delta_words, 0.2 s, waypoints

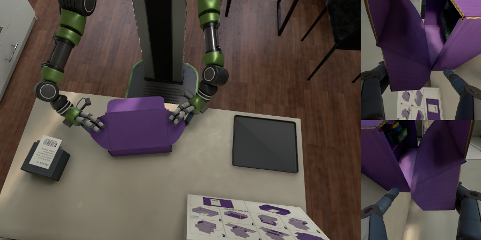R -273 922 339, 85 9 -53, 13 -99 4, 87, tips 0 -54 146, 12 49 147, -12 50 147. L 4 922 370, -68 8 -72, 13 99 -1, 89, tips 0 56 145, 12 -50 146, -12 -50 146. Base. Camera 1034, 2 92 39, 100 -2 0

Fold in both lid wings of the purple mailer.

R left 32 up 3 near 3 close 19t500513500i500491500m500490500 L right 32 up 3 away 4 tipaway 0 close 5t500496500i500501500m500500500 B500500500
